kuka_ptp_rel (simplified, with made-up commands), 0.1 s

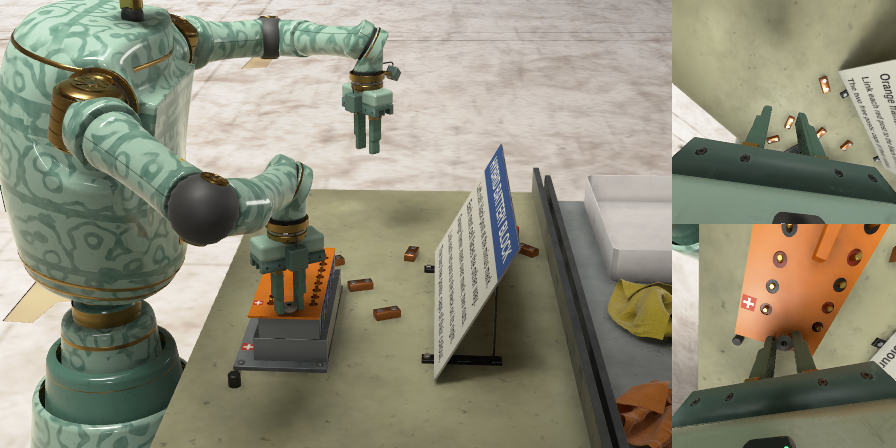R joints 88 49 -101 128 99 -95 168, 372 -182 108, -1 0 -100, 84 55 -1, 24. L joints 81 65 -68 112 124 -118 -54, 463 331 213, 0 0 -100, 66 -75 0, 35. Torso joints 259. Base. Camera 616 -1701 875, -10 92 -38, 99 10 -2

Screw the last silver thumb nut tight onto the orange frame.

R: PTP_REL {A1 0.06, A2 0.01, A3 0.04, A4 0.03, A5 0.15, A6 -0.09, A7 -0.68}
R: GRIP(33.8)
